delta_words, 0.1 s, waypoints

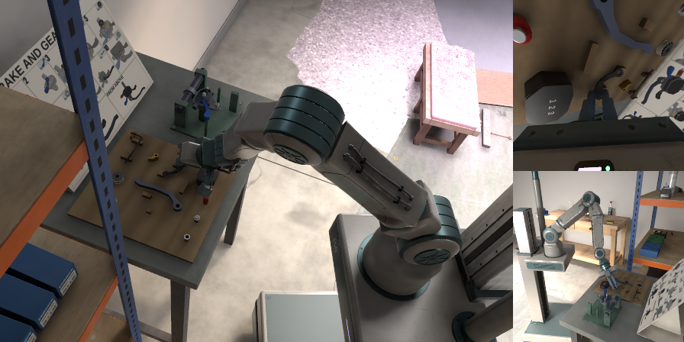R -49 979 719, -49 79 38, -87 -46 -16, 11. Base. Camera 1861, 11 80 58, 99 -14 0

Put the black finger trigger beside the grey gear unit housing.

R up 2 tipaway 0 close 11 B500500500
